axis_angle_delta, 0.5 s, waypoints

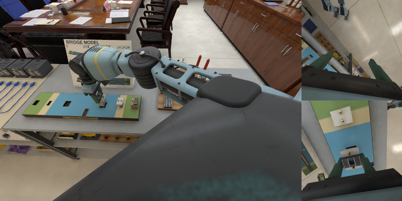R 634 -79 898, 0 1 -100, -76 65 0, 50. L 358 303 1181, 0 0 -100, 0 100 0, 110. Base. Head -38 51. Camera 128 -47 1388, 50 -39 -78, -61 -79 0

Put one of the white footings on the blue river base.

right position: 0.0 0.1 -1.1; rotation: -0.11 0.99 0.00 0.7; gripper: 4.0
left position: 0.0 0.0 0.0
base: 0.0 0.0 0.0
